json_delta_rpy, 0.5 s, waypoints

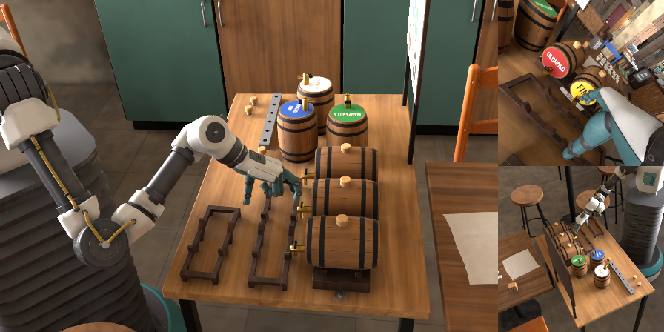R 430 -426 108, 2 -10 -99, 82 -56 7, 96, tips 15 -11 124, 24 104 125, 6 105 125, -10 40 66, -22 39 60. Base. Camera -93 -1210 918, 41 68 -60, 81 -58 -10

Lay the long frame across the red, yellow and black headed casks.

{"arm": {"position": {"x": -1.6, "y": -16.0, "z": -32.0}, "rotation": {"roll": 5.8, "pitch": 1.0, "yaw": -10.6}, "thumb": {"thumb_x": 0.1, "thumb_y": 0.1, "thumb_z": 0.0}, "index": {"index_x": -0.1, "index_y": 0.0, "index_z": 0.0}, "middle": {"middle_x": -0.1, "middle_y": -0.7, "middle_z": -0.4}, "ring": {"ring_x": 0.0, "ring_y": -0.1, "ring_z": 0.0}, "little": {"little_x": 0.5, "little_y": 0.5, "little_z": -0.4}}, "base": {"forward": -0.1, "left": -0.4, "turn_left": 0.0}}
